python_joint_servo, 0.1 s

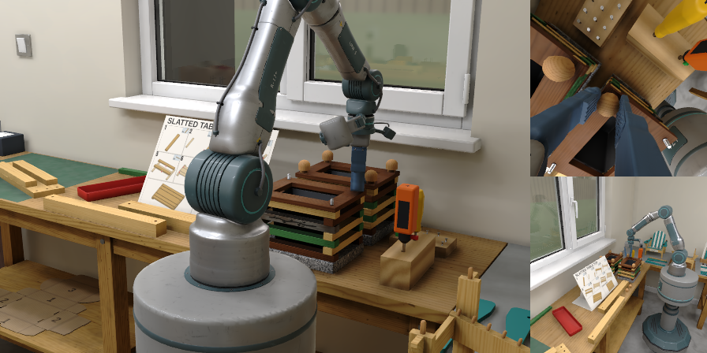R joints 24 22 110 0 48 -117, 482 -202 184, -1 1 -100, -100 -4 1, 29. Torso joints 133. Base. Camera -1130 -325 647, 94 21 -27, 22 -98 0
arm.servo_j([0.422, 0.392, 1.922, 0.006, 0.834, -2.036])
arm.gripper.move(0.029)
torso.move(0.133)
base.move(0.000, 0.000, 0.000)

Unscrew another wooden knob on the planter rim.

arm.servo_j([0.427, 0.400, 1.902, -0.001, 0.849, -2.559])
arm.gripper.move(0.019)
